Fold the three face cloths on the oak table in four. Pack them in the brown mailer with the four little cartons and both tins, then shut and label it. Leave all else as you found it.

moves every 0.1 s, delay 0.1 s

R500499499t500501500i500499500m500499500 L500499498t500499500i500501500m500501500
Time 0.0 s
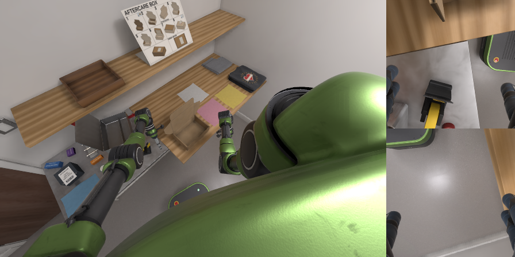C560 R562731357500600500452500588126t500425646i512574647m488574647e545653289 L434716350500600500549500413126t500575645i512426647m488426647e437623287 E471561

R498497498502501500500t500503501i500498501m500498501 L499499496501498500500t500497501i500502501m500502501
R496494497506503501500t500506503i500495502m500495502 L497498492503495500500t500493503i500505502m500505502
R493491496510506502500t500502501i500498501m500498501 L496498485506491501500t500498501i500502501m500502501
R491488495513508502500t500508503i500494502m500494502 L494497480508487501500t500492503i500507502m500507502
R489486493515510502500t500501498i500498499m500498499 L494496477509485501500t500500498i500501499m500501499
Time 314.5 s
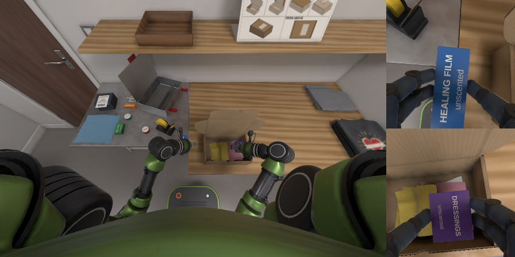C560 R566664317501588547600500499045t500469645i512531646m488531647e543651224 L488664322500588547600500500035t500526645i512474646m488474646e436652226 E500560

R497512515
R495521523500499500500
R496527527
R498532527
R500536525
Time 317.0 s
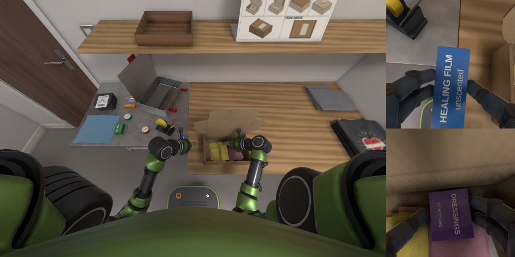C560 R564691334500590544600500500054t500464646i512535646m488535647e550653231 L488664322500588547600500500035t500526645i512474646m488474646e436652226 E500560

R499479494
R500466489502501500500
R502457486502502500500
R507455485501504500500
R513459485500507500500 L502499499
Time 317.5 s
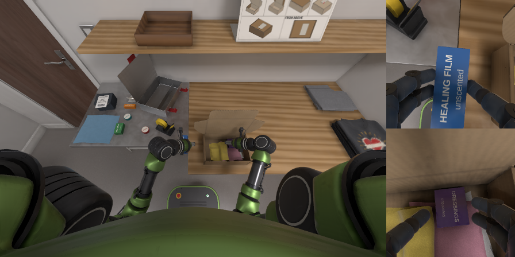C560 R564681332501589545600500499053t500465645i512535646m488535647e549653229 L488664322500588547600500500035t500526645i512474646m488474646e436652226 E500560

R523468487499511500500 L511499499499500500500
R533477489499515500500 L524500500
R544484491499517500500 L537500500498500500500
R550489492499518500500 L547500500497500500500
R552492493499517500500 L552500499497500500500
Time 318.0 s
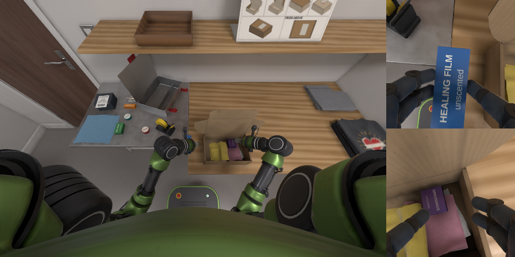C560 R578667326509589544598500479053t500465645i512535646m488535647e547654233 L497664322500589545600500500035t500526645i512474646m488474646e437654235 E500560

R551494493499517500500 L554501499497500500500
R550496494498516500500 L554502499497500499500
R548497494498515500500 L554504500496500499500
R541498496499513500500 L555509500496500499500
R532499497499510500500 L555515499496500499500
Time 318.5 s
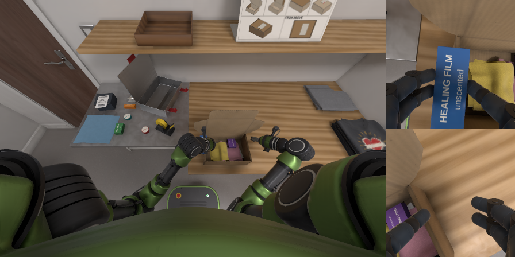C560 R598666324517590539591501458053t500465645i512535646m488535647e550655240 L518666322500591541600500500035t500526645i512474646m488474646e445655246 E500560

R519499498 L545522499496500499500
R508499498500503499500 L531529499496501499500
L516540499
L506547500498500499500
L501544500
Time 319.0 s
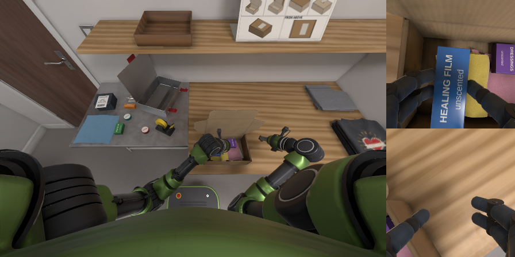C560 R606665323521591537587500450053t500465645i512535646m488535647e552655243 L536679322500594535600500500035t500526645i512474646m488474646e453654252 E500560

L499535500
L499520500
hold
hold
hold
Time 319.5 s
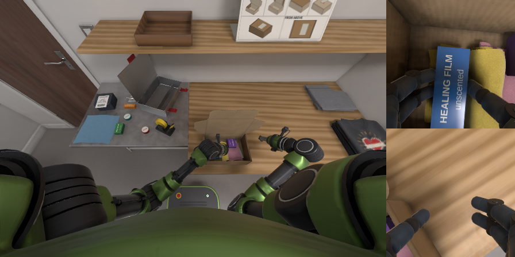C560 R606665323521591537587500450053t500465645i512535646m488535647e552655243 L537690322500594534600500500035t500526645i512474646m488474646e452655251 E500560

hold
Lt500493499i500507499m500506499
Lt500498500i500502500m500502500
L500500499t500501500i500499500m500499500
Lt500502500i500498500m500498500
Lt500503500i500497500m500497500
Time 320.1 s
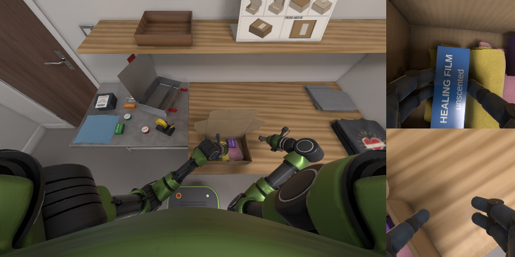C560 R606665323521591537587500450053t500465645i512535646m488535647e552655243 L537690322500594534600500500038t500528645i512473646m488473646e452655251 E500560

hold
L499499499
Lt500501500
Lt500501500i500499500m500499500
hold
L498498498t500501500i500499500
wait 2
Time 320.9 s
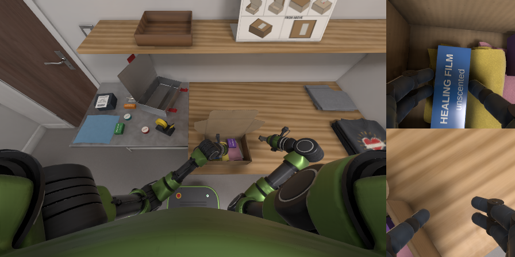C560 R606665323521591537587500450053t500465645i512535646m488535647e552655243 L536690322500594534600500500044t500531645i512470646m488470646e451655251 E500560

hold
hold
L499488498
L498476496t500501500i500499500m500498500
L497459495
L493451495501500500500t500502500i500498500
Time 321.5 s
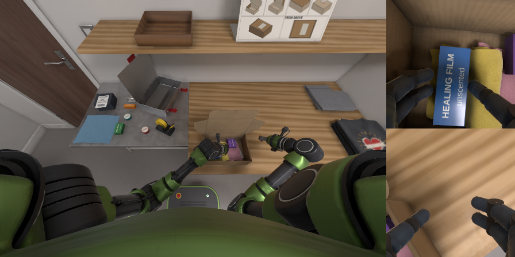C560 R606665323521591537587500450053t500465645i512535646m488535647e552655243 L536686322500594534600500500044t500531645i512470646m488470646e452655251 E500560

L487453496
L479464497501499501500t500502500i500498500m500498500
L469477498501497501500
L461487499501496501500t500502500i500498500m500498500
L452492501501495500500
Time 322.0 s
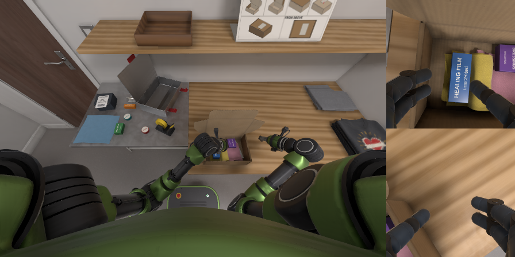C560 R606665323521591537587500450053t500465645i512535646m488535647e552655243 L530669320500593536600500501049t500534645i512468646m488467646e451655251 E500560

L446495501501495500500t500502500i500498500m500498500
L441496502501495500500
L438497502501496501500t500502500i500498500m500498500
L436497502501496501500
L436498502501495501500t500502500i500498500m500498500
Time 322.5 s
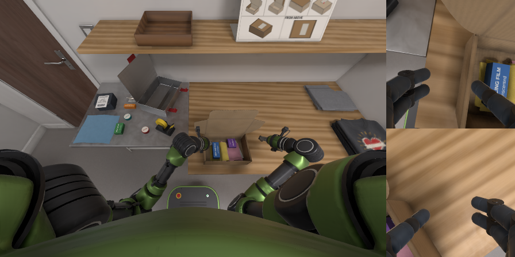C560 R606665323521591537587500450053t500465645i512535646m488535647e552655243 L507667322498593537600499508053t500536645i512466646m488465646e441655241 E500560

L438499503501495501500t500501500
L441499504501495501500t500501500i500498500
L443500505501496501500t500501500
L445501505501496501500m500499500
L445502507501496501500t500501500
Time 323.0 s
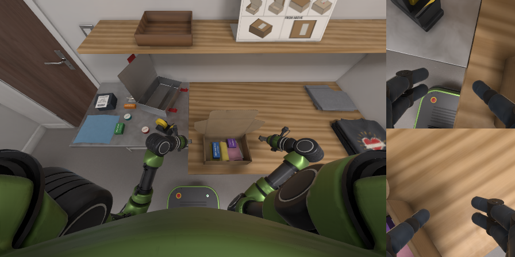C560 R607665323521590537587500450053t500465645i512535646m488535647e553655243 L480666324495593537599499514056t500537645i512464646m488464646e439653227 E500560

L446502508501496501500t500501500i500499500m500498500
L445503510501495501500t500501500
L446503510501495501500t500502500i500498500
L446504512501496501500
L446504512501496501500m500499500
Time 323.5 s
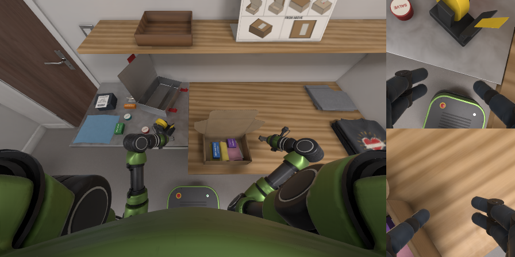C560 R607665323521590537587500450053t500465645i512535646m488535647e553655243 L456667328492592538598499521059t500538645i512463646m488462646e447652224 E500560

L446505513501496501500
L446505514501496501500t500501500i500499500m500498500
L446505515501496501500
L447506515501496501500t500501500i500499500
L448506515501496501500t500501500
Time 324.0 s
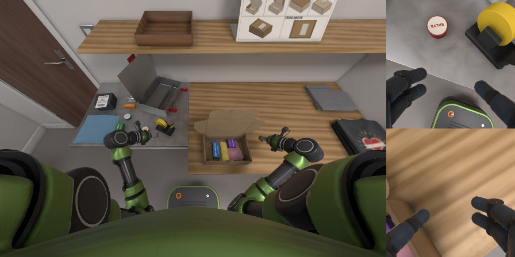C560 R607665323521591537587500450053t500465645i512535646m488535647e553655243 L430670334490591539596499526062t500540645i512461646m488461646e450654237 E500560

L448506515501496501500
L447505516501499501500
L446505517500502501500t500501500i500499500
L445506519499505501500
L445507520499506500500
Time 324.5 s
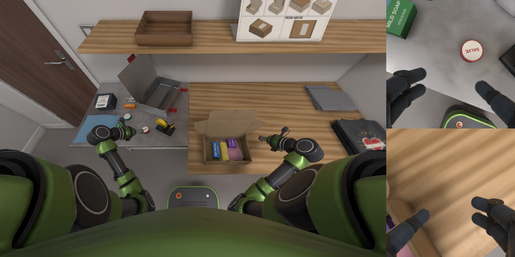C560 R607665323521591537587500450053t500465645i512535646m488535647e553655243 L407673342489591540596500528063t500541645i512461646m488460646e442655252 E500560

L445507522499506500500
L447508523499506500500t500501500i500499500m500499500
L450509523499506500500
L454511523498506500500
L460514522497508500500
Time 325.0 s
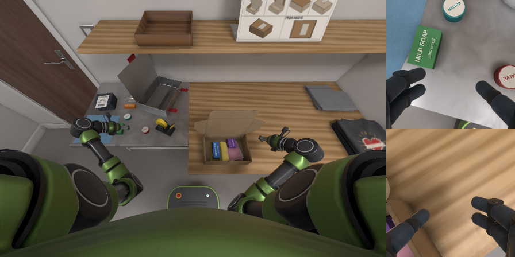C560 R607665323521590537587500450053t500465645i512535646m488535647e553655243 L386676351493592540598499519065t500542645i512460646m488460646e429651265 E500560

L467517522496509501500
L476519518496510500500
L484517513496509500500
L492511507
L497505503499503501500
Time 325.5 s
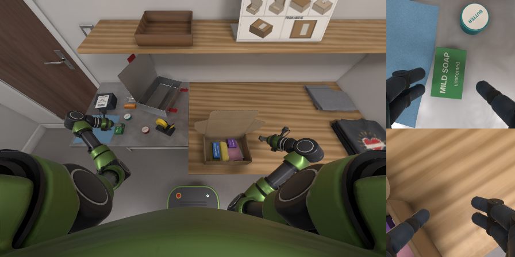C560 R607665323521590537587500450053t500465645i512535646m488535647e553655243 L372684360499594535600499506065t500542645i512460646m488460646e415644278 E500560

hold
L501499499
hold
hold
hold
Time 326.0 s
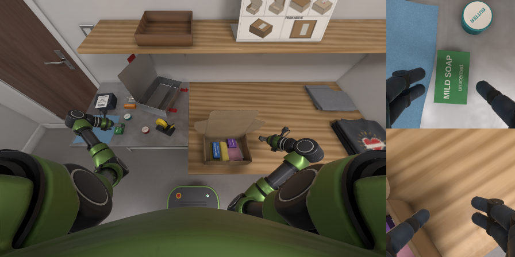C560 R607665323521590537587500450053t500465645i512535646m488535647e553655243 L371686361499594534600500503065t500542645i512460646m488460646e414643279 E500560

L501499500
L502499500
hold
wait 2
L501508502500499500500t500499500i500501500m500501500
L501515505499498500500
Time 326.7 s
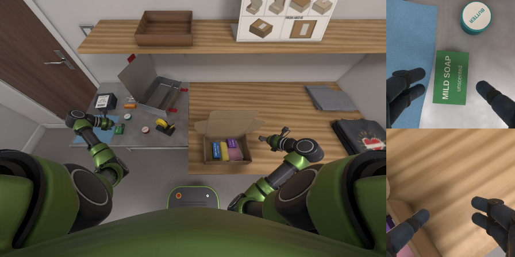C560 R607665323521590537587500450053t500465645i512535646m488535647e553655243 L372686361499594534600500503065t500542645i512460646m488460646e414643279 E500560

L502519506t500496500i500503500m500503500
L501517505499499500500t500498500i500502500m500502500
L501511503t500496500i500503500m500503500
Lt500499500i500501500m500500501
hold
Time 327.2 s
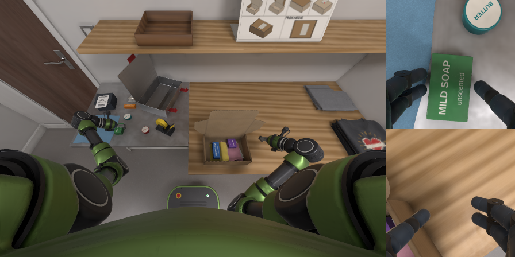C560 R607665323521590537587500450053t500465645i512535646m488535647e553655243 L372693363499594533600500505059t500538645i512463646m488462646e414642281 E500560

Lt500496500i500504500m500504500
Lt500495500i500505500m500505500
Lt500495500m500505500
Lt500495500i500505500m500505500
Lt500495500i500505500m500505500
Lt500495500m500505500
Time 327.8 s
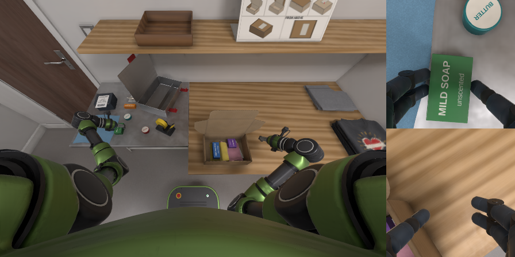C560 R607665323521590537587500450053t500465645i512535646m488535647e553655243 L372693364498594533600500505049t500533645i512467646m488467647e414642281 E500560

Lt500498500i500501500m500502500
Lt500494498i500504499m500505499
Lt500489497i500508498m500508498
Lm500509498
Lt500489498i500509499m500509498
hold
Lm500509498
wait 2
L501487495501499500500
L502475491502497500500
L508466485504494500500
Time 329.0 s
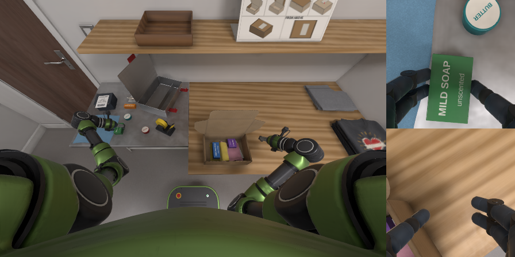C560 R607665322521590537587500450053t500465645i512535646m488535647e553655243 L372691363498594533600500506045t500531645i512469647m488469647e414642280 E500560

L517464479505491501500
L530468474505490501500
L540473471505490501500
L546479470503492500500
L548483471502494500500
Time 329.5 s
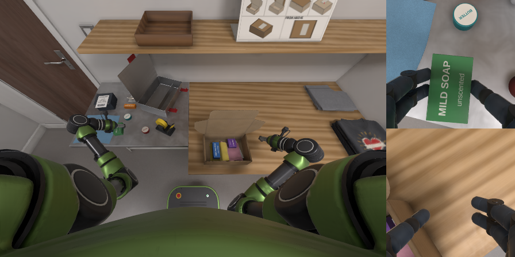C560 R607665323521590537587500450053t500465645i512535646m488535647e553655243 L385677352491592539598501520045t500531645i512469647m488469647e428651266 E500560

L548486471501495500500
L548488472500496499500
L549490472500496499500
L550491474500497499500
L551492476500497500500
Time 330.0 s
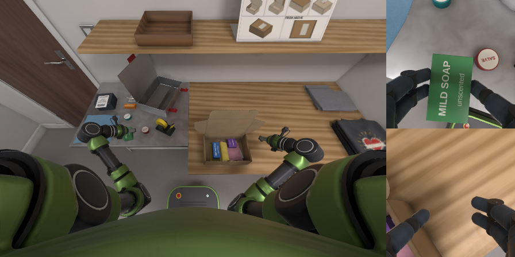C560 R607665323521590537587500450053t500465645i512535646m488535647e553655243 L406672340489591539596500527045t500531645i512469647m488469647e443655250 E500560

L551493479
L551494481499500499500
L552494483499503499500
L552494484499504499500
L553494485499504499500
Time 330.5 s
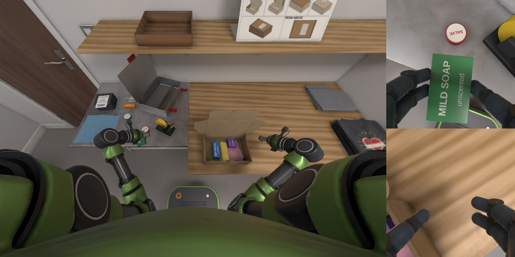C560 R607665323521591537587500450053t500465645i512535646m488535647e553655243 L428669332489592538597501526045t500531645i512469647m488469647e451654236 E500560

L553495486499504499500
L554495486499504499500
L554495487499505499500
L554495488499505499500
L555496488499505499500
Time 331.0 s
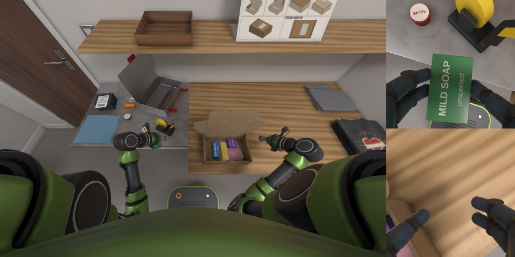C560 R606665323521591537587500450053t500465645i512535646m488535647e553655243 L452667327492593537598501520045t500531645i512469647m488469647e448652226 E500560

L555496489499504499500
L555497490499504499500
L555497491499504499500
L555498492499504499500
L555498492499504499500
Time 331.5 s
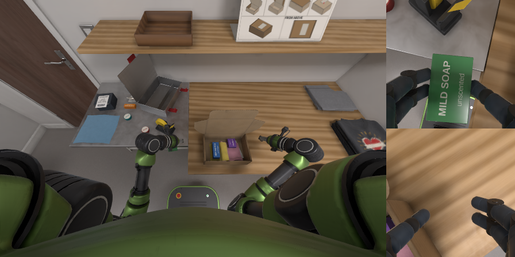C560 R607665323521591537587500450053t500465645i512535646m488535647e553655243 L474666323494593536599501515045t500531645i512469647m488469647e441652225 E500560

L555499493499504499500
L555499493499504499500
L556499494499504499500
L556500494499504499500
L556500494500504499500
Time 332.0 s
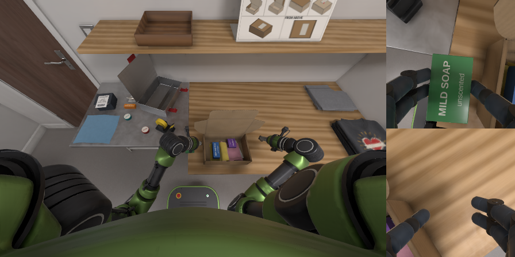C560 R606665323521591537587500450053t500465645i512535646m488535647e553655243 L498666321496594535600501510045t500531645i512469647m488469647e439654236 E500560

L556500494499504499500
L555500494499504499500
L555500495499504499500
L555500495499504499500
L555500495499503499500
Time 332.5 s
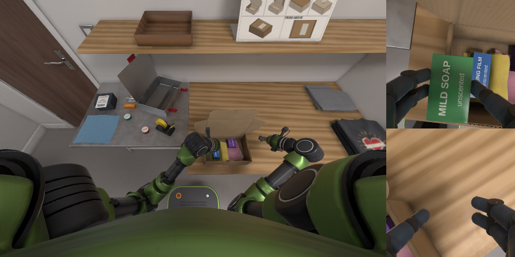C560 R606665323521591537587500450053t500465645i512535646m488535647e552655243 L523667318498594534600501504045t500531645i512469647m488469647e448655248 E500560

L554500495499503499500
L554502496499503499500
L557506496
L558511496
L553518496
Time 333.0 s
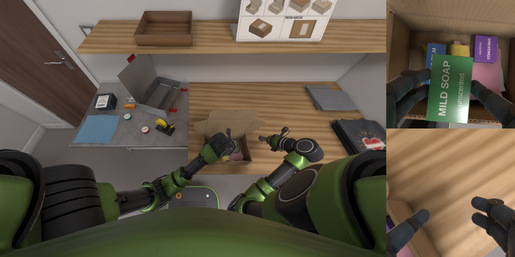C560 R606665323521591537587500450053t500465645i512535646m488535647e552655243 L550669317499595532600501500045t500531645i512469647m488469647e466652259 E500560

L544525497
L529536499
L516544500i500509498
L505543500
L500535500
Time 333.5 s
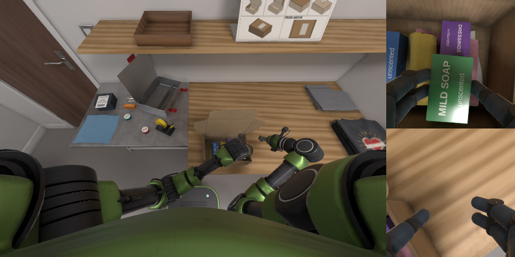C560 R606665323521591537587500450053t500465645i512535646m488535647e552655243 L563682317499595532600501500045t500531645i512469647m488469647e472650260 E500560

L498521500
hold
hold
hold
hold
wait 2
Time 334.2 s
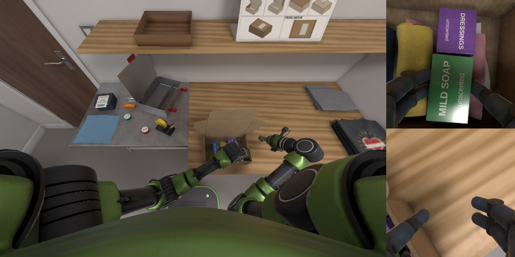C560 R606665323521591537587500450053t500465645i512535646m488535647e552655243 L563690317500595532600500500045t500531645i512469647m488469647e470651259 E500560

L498499499
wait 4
Lt500488497
Lt500490498i500507499m500508499
Lt500496499i500503499m500503499
Lt500503500i500498500m500498500
Lt500505500i500497500m500497500
Li500497500
Lt500503500m500498500
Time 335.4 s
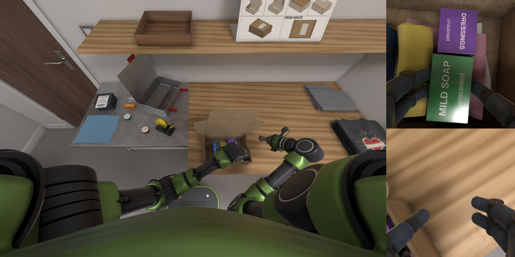C560 R606665323521591537587500450053t500465645i512535646m488535647e552655243 L563690317500595532600500500049t500533645i512467647m488467647e470651259 E500560

Lt500501500i500499500m500499500
hold
hold
L499488498
L498475497
L494459497501499500500
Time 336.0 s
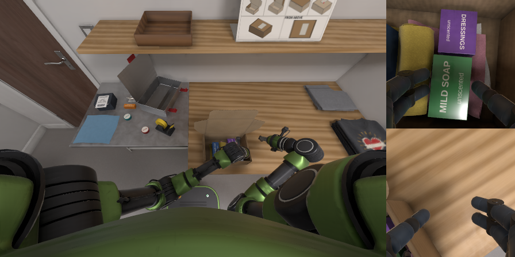C560 R606665323521591537587500450053t500465645i512535646m488535647e552655243 L563686317500595532600500500053t500536645i512465647m488466647e470651259 E500560

L488451498500498500500
L479454498500496500500
L469464499500495500500t500499500i500501500m500501500
L461478500500494500500
L456487501499493500500
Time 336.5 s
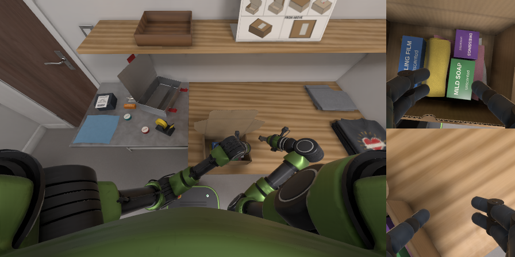C560 R606665323521591537587500450053t500465645i512535646m488535647e552655243 L555670316499595533600499504053t500536645i512466647m488466647e469651259 E500560

L452492501499492500500
L449495501499492500500
L445496502499492501500
L443496503499492501500
L440496503499492501500
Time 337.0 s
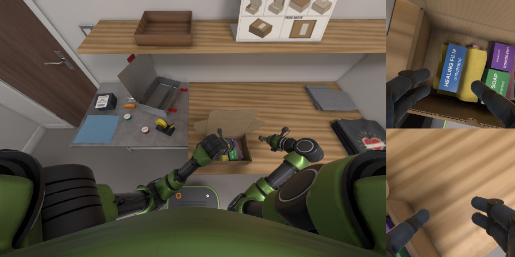C560 R606665323521591537587500450053t500465645i512535646m488535647e552655243 L533667317496595531599499516052t500535645i512466647m488466647e457654254 E500560

L438497504499492500500t500499500i500501500m500501500
L437498504499492500500
L437498504499492500500
L437498505499492501500
L438498505499492501500i500501500m500501500
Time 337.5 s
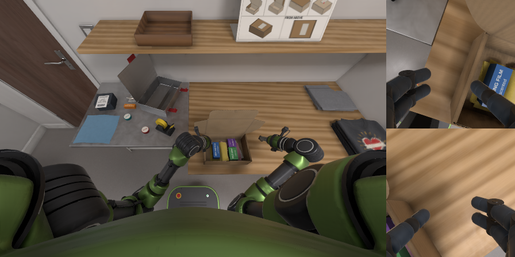C560 R606665323521591537587500450053t500465645i512535646m488535647e553655243 L504666320493596528596499528050t500534645i512467647m488467647e442655242 E500560

L440499505499492501500m500501500
L441499506499491500500m500500499
L443500507499490499500m500499500
L443500508499488498500m500501500
L443500510499487498500t500499500m500500501
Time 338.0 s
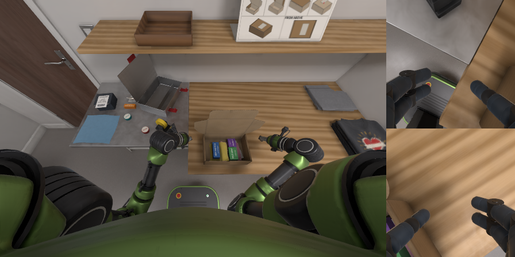C560 R607665323521591537587500450053t500465645i512535646m488535647e553655243 L478666323491597524591498542050t500534645i512467647m488467646e440653231 E500560

L443500512499487498500
L443501514499487498500
L446501514499488498500
L462501510499491499500
L481500505
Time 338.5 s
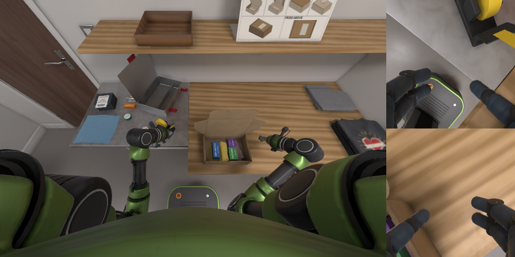C560 R607665323521590537587500450053t500465645i512535646m488535647e553655243 L456666328491597521583496556049t500534645i512467647m488467647e445653230 E500560

hold
hold
hold
hold
hold
hold
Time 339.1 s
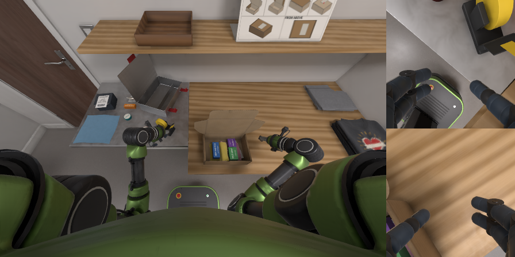C560 R607665323521591537587500450053t500465645i512535646m488535647e553655243 L454666329490597520581496559049t500534645i512467647m488467647e446654231 E500560

L500500499
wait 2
L481501506500496499500i500501500m500501499
L462501514499491498500
L448502520499488497500
L445502522499487497500
L446502523499487497500t500496500i500503500m500503500
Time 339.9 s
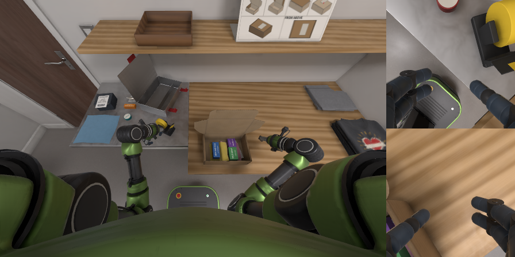C560 R606665323521590537587500450053t500465645i512535646m488535647e552655243 L444667333490598519576495565048t500534645i512468647m488468646e447654236 E500560

L447502523499487498500t500500501i500501500m500500501
L449502524499487498500t500499500
L451502525499487498500m500499500
L454502526499487497500
L456503528499487497500
